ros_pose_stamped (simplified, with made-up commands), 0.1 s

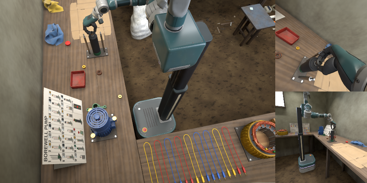R 410 -454 1037, -1 0 -100, 100 -10 -1, 16, tips 15 30 124, 24 62 125, 7 60 125, -10 43 56, -22 42 51. Base. Camera 344 518 2036, -13 -41 -90, -97 23 3
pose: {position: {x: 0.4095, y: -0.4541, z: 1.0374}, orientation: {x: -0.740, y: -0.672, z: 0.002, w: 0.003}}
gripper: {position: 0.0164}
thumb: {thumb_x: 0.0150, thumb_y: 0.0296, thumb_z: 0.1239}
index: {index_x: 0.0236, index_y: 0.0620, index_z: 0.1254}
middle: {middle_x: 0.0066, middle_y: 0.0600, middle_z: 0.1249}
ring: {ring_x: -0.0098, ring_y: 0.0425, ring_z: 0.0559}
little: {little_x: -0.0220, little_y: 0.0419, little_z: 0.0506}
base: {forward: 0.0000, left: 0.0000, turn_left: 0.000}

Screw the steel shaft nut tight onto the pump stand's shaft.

pose: {position: {x: 0.4101, y: -0.4516, z: 1.0376}, orientation: {x: -0.740, y: -0.673, z: 0.001, w: 0.002}}
gripper: {position: 0.0013}
thumb: {thumb_x: 0.0180, thumb_y: 0.0466, thumb_z: 0.1179}
index: {index_x: 0.0217, index_y: 0.0506, index_z: 0.1214}
middle: {middle_x: 0.0056, middle_y: 0.0540, middle_z: 0.1220}
ring: {ring_x: -0.0099, ring_y: 0.0427, ring_z: 0.0558}
little: {little_x: -0.0214, little_y: 0.0411, little_z: 0.0513}
base: {forward: 0.0001, left: 0.0000, turn_left: 0.000}
